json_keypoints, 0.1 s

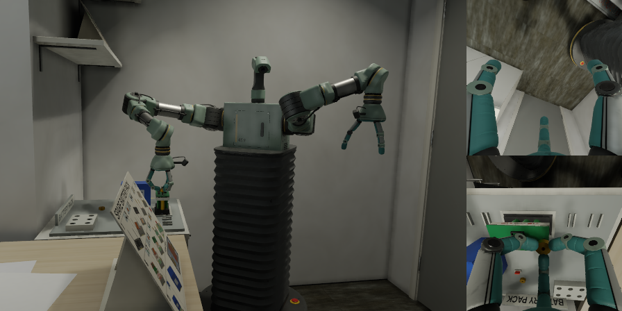R 407 -267 113, -5 -2 -100, 100 5 -5, 19, tips 0 -19 132, 15 8 132, -15 8 132. L 330 501 334, 0 0 -100, 0 -100 0, 142, tips 0 82 147, 71 -41 147, -71 -41 147. Base. Camera 1740 537 470, -93 -35 -13, -36 93 3
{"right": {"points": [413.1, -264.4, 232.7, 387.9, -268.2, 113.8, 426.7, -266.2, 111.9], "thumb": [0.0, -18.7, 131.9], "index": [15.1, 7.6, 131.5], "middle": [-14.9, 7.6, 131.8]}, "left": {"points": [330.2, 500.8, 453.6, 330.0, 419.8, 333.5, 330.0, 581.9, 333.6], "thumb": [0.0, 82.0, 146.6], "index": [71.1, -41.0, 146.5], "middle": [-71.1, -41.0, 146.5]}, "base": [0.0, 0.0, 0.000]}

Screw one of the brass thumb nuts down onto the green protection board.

{"right": {"points": [413.3, -264.1, 225.3, 395.6, -267.6, 106.1, 419.6, -266.3, 104.9], "thumb": [0.0, -14.3, 129.5], "index": [9.7, 3.2, 127.5], "middle": [-9.1, 3.9, 128.4]}, "left": {"points": [330.3, 500.8, 453.5, 330.1, 419.9, 333.3, 330.2, 582.0, 333.6]}, "base": [0.1, 0.1, 0.000]}
